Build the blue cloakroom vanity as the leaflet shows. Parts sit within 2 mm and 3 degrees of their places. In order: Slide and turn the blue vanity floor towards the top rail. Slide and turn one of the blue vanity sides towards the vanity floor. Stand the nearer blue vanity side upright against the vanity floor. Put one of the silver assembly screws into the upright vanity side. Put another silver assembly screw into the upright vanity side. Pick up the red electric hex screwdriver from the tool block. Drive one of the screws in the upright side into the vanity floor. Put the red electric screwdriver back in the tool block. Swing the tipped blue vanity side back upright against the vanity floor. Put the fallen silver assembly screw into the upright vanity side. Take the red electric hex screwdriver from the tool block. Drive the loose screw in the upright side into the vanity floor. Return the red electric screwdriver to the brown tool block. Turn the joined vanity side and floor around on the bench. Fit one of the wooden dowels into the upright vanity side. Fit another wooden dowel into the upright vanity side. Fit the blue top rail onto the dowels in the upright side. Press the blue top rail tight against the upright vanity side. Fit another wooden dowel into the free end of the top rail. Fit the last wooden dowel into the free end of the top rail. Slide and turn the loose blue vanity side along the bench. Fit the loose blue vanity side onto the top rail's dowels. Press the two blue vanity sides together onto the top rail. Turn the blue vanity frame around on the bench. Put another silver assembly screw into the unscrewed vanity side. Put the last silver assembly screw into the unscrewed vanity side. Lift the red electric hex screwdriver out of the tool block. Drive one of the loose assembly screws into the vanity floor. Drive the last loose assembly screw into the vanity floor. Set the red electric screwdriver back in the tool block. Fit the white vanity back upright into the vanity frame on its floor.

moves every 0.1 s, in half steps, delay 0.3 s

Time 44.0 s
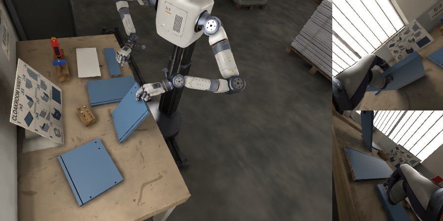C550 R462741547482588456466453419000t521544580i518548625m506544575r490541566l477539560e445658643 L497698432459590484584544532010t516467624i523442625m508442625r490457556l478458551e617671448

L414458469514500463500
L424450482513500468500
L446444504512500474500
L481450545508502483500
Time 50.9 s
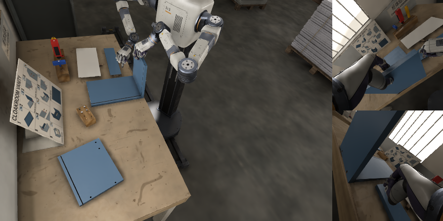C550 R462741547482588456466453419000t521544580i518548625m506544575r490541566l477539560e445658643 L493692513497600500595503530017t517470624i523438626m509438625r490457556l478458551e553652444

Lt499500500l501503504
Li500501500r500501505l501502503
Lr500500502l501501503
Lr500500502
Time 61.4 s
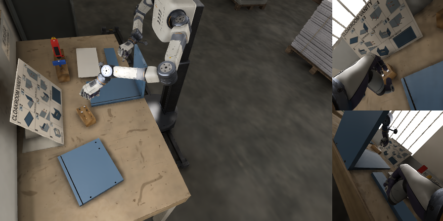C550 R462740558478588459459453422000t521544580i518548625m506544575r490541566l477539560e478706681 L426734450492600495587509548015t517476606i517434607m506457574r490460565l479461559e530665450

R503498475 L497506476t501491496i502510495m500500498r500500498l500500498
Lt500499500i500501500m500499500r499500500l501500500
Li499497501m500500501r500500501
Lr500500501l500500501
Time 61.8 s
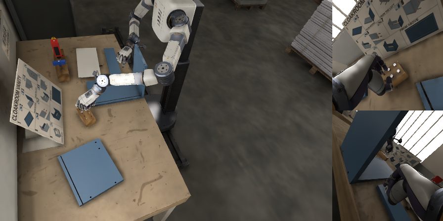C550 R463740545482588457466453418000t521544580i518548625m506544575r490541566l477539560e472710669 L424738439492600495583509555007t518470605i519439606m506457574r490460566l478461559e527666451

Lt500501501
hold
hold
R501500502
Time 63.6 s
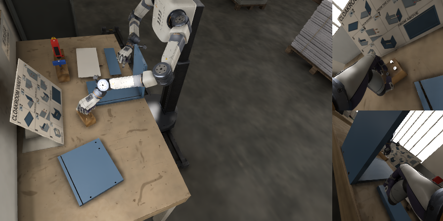C550 R464740546481588457466453419000t521544580i518548625m506544575r490541566l477539560e472710670 L424745439491599495583510555008t518470607i518437606m506457575r490460566l478461560e526669452

hold
Lt500495500i500503502
hold
Li500504501
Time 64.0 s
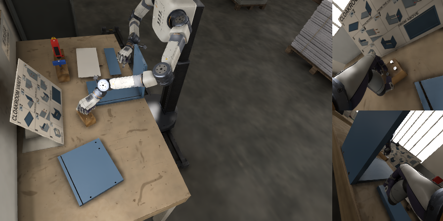C550 R464740546481588457466453419000t521544580i518548625m506544575r490541566l477539560e472710670 L424745439490599495583511555008t518470607i518437607m506457575r490460566l478461560e526669452

Lt500498499i500503501
Lt500503499i500503501
Lt500503500i500503502
Lt500500499i500500501
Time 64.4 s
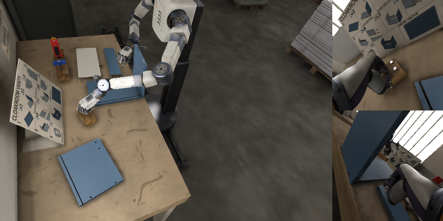C550 R464740546482588457466453419000t521544580i518548625m506544575r490541566l477539560e472710670 L424745439490599495583511555001t518465607i519442607m506457574r490460566l478461560e526669452

Lt500496499i500502499m500500498r500500498l501500499
Lt501493498i501504498m500500497r500500497l501500497
Lm500500497r500500497
Lt500497499i500503499m500500497r500500497l501500497
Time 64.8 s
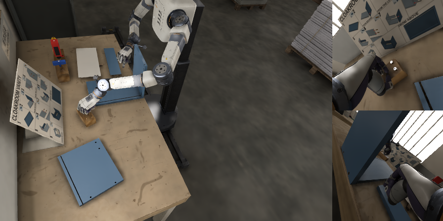C550 R464740546482588457466453419000t521544580i518548625m506544575r490541566l477539560e472710670 L424745439490599495583511555001t518466606i519443607m506457574r490460566l479461559e526669452

Lt500498499i500502500m500500497r500500497
Lm500500497r500500497l500500498
L504514500m500500497r500499498l500499498
hold
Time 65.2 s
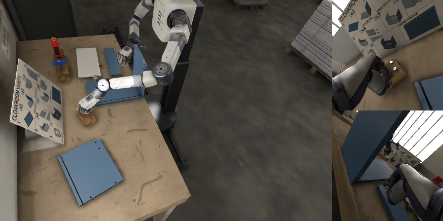C550 R464740546482588457466453419000t521544580i518548625m506544575r490541566l477539560e472710670 L424745439490599495583511555000t518465605i519444606m506457569r490460561l479461555e526669453

hold
L504512500m500499499r500499499
L504508500
L503502498
L503494498t500497499
L502484499i500503499
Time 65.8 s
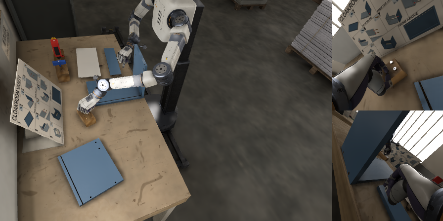C550 R464740546482588457466453419000t521544580i518548625m506544575r490541566l477539560e472710670 L424745439491599495583510555000t518465605i519444607m506456567r490459560l479460554e526669452

L500474500
L500464500t500497499i501504498
L501460502i501503499m500500499r499499498l500499499
L500454500t500499500i500502499r499499499
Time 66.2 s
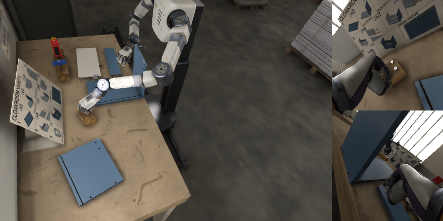C550 R463740546482588457466453418000t521544580i518548625m506544575r490541566l477539560e472710670 L424743439492600495583509555000t518464605i519444607m506456566r490459559l479460554e527668452

L503452501m500500501
L515452502498502504500r500500501l500501501
L535460504496504509500
L571480507496510519500
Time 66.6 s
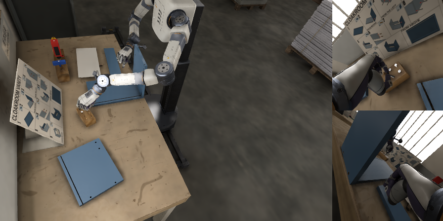C550 R463740546482588457466453418000t521544580i518548625m506544575r490541566l477539560e472710670 L424735439492600495583509555000t518464606i519444607m506456565r490458558l478459553e529664450

L602498511493516526500t500498499r500500501
L616510514493520530500
L611510515493520530500t500497499i500503499
L598510516493516526500m500500499r500500499
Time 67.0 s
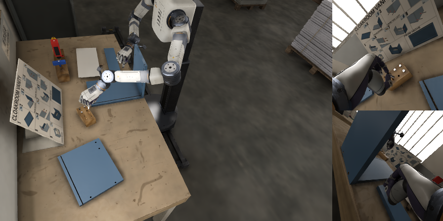C550 R463740546482588457466453418000t521544580i518548625m506544575r490541566l477539560e472710670 L433729440483598493584518551000t518464606i519445607m506456567r490458559l478460554e546661447

L582510517495514522500t501496498i501504498m500500498r500499498l501499499
L572510516496512519500t501495498m500500497r500499497l501499498
L573510515496512519500i501505498
L576510518494510520500m500499498l500499498
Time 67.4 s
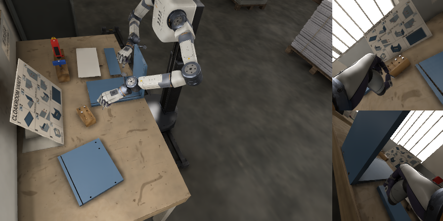C550 R464740546482588457466453418000t521544580i518548625m506544575r490541566l477539560e472710670 L454730442463593491584537539000t518464606i519445608m506456566r490458559l478460554e567656448

L578510522497510521500i501505497r500500499
L582510528496510524500
L594512535496512527500
L603516546496512527500
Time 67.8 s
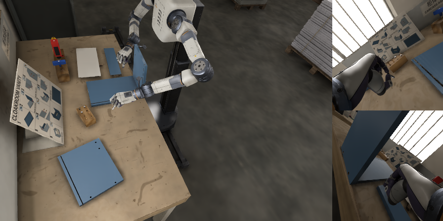C550 R463740546482588457466453418000t521544580i518548625m506544575r490541566l477539560e472710670 L469732446450586491581550531000t518464606i519445608m506455563r490457557l479458551e575649449

L605518554497512528500
L599520563497508528500
L593522571496504527500
L585524581494500525500
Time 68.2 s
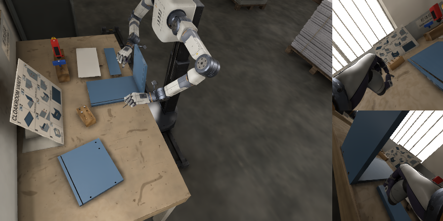C550 R463740546482588457466453418000t521544580i518548625m506544575r490541566l477539560e472710670 L487734453436576493573564524000t518464607i519445607m506455563r490457556l478458551e578645449

L575526588493498523500
L563526592493496523500
L552528600493494523500
L540528607492490524500e507608538
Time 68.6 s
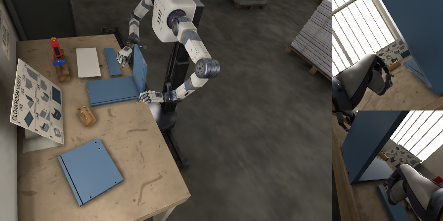C550 R463740546482588457466453418000t521544580i518548625m506544575r490541566l477539560e472710670 L505737468423563492561577520000t518464607i519445607m506455563r490457556l478458551e579654451

L527530613490488525500
L511530614488488526500
L500532616487488527500
L490530615486488530500
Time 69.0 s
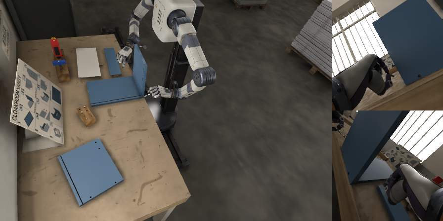C550 R463740546482588457466453418000t521544580i518548625m506544575r490541566l477539560e472710670 L515742488414549485546587518000t518464607i519445607m506455563r490457556l478458551e581676458

L481530609485488533500e507612612
L473530603484490534500e515600628
L468530596481490533500e514588638
L465526584483492532500e490574627
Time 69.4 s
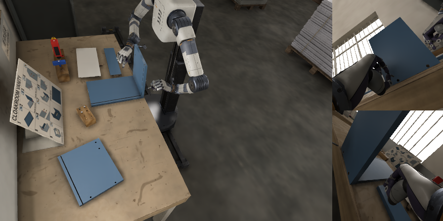C550 R463740546482588457466453418000t521544580i518548625m506544575r490541566l477539560e472710670 L515747511408528474526596513000t518464607i519445607m506455563r490457556l478458551e582700477

L463524573485492529500e466564607
L459520552488494522500e451548576
L459512526492496514500
L464506506495500508500
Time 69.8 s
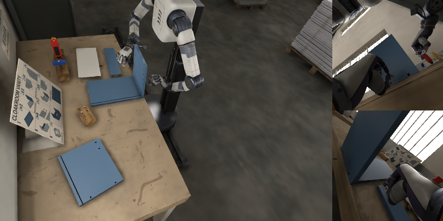C550 R463740546482588457466453418000t521544580i518548625m506544575r490541566l477539560e472710670 L509752529406502465502600502000t518464607i519445607m506455563r490457556l478458551e581716502

L473502496
L482500495
hold
hold
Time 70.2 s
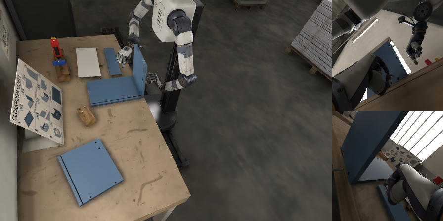C550 R463740546482588457466453418000t521544580i518548625m506544575r490541566l477539560e472710670 L502754534407491463492600497000t518464607i519445607m506455563r490457556l478458551e574720508

Lt500494497i500504498r500499499
hold
L500502500
L497502499502502496500
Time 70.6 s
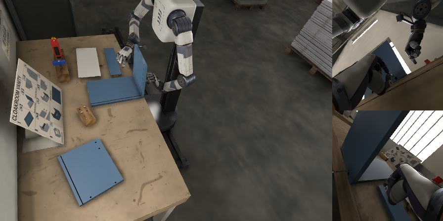C550 R463740546482588457466453418000t521544580i518548625m506544575r490541566l477539560e472710670 L500754533407491463492600497000t518464607i519445607m506455563r490457556l478458551e573720508

L494504499504504491500t501496498i501503499
L494504499504504488500t501497498i500501499m500501501r500501501l500501501
L494504499504504488500m500501503r500501502l500501502
L496502500i500501500r500501503l501501503
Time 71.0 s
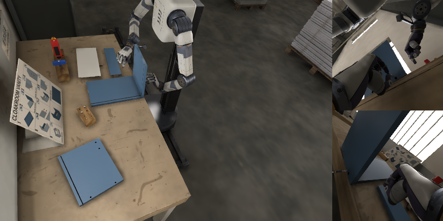C550 R463740546482588457466453418000t521544580i518548625m506544575r490541566l477539560e472710670 L500754533407493464494600498000t517464607i519445608m506455563r490457556l478458551e574719507

L497500499502502496500m500500503
hold
Lr500501501
hold
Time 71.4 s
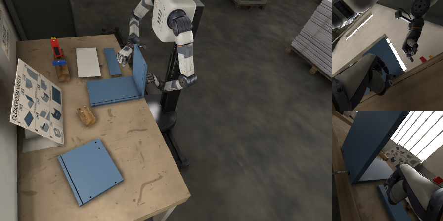C550 R463740546482588457466453418000t521544580i518548625m506544575r490541566l477539560e472710670 L499755533406500466500600500000t518464607i519445607m506456565r490458558l479459553e575719505

Lt500496498i500502500
hold
L497500499r499499499
Lm500500499
Lt501495497l500500499
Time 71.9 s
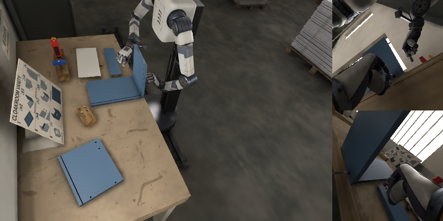C550 R463740546482588457466453418000t521544580i518548625m506544575r490541566l477539560e472710670 L499755533406501467501600501000t518464607i519445607m506456567r490459560l479459554e576718505

L497502499r500500499
Lm500500499
L497500499m500500498r500499498l500499499
L497498499501502497500i501503499
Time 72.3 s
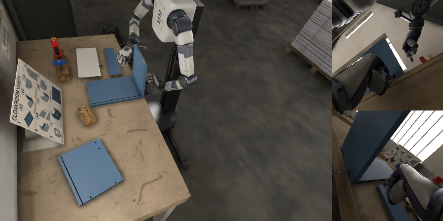C550 R463740546482588457466453418000t521544580i518548625m506544575r490541566l477539560e472710670 L499755533406501467501600501000t518464607i519445607m507456566r490458559l479459553e575718505

L498498497502508492500t501494496l500499499
L498498497504514488500t501493496m500499499r500500499l500500499
L497498495506516487500
L498498497506512487500
